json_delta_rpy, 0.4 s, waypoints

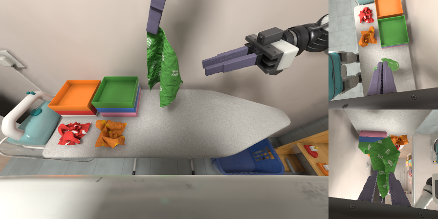R 432 -129 1149, 0 94 -34, -99 4 9, 30. L 430 25 1252, 0 31 -95, 100 0 0, 2. Base. Head 0 55. Camera 142 0 1342, 57 0 -82, 0 -100 0

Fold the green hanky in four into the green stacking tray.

{"right": {"position": {"x": -0.5, "y": -16.0, "z": 0.6}, "rotation": {"roll": -1.4, "pitch": 11.1, "yaw": -4.5}}, "left": {"position": {"x": 0.0, "y": -0.1, "z": -0.4}, "rotation": {"roll": -0.5, "pitch": -0.1, "yaw": 0.0}, "grip": 0.00}, "base": {"forward": -0.1, "left": 0.1, "turn_left": 0.0}, "head": {"pan": -0.1, "tilt": -0.1}}
